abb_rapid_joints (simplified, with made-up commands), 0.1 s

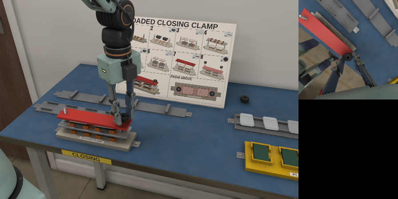R joints 29 13 26 124 -10 44 106, 403 -35 107, 0 -1 -100, 98 -20 0, 30. Torso joints 319. Base. Camera -44 -455 549, 68 50 -54, 59 -81 0
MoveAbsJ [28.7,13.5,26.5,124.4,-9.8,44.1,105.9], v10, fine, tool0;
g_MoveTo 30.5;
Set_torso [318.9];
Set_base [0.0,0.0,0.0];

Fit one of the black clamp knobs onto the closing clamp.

MoveAbsJ [24.0,12.6,21.2,124.7,-7.0,43.9,131.4], v300, fine, tool0;
g_MoveTo 20.2;
Set_base [0.1,-0.1,0.0];
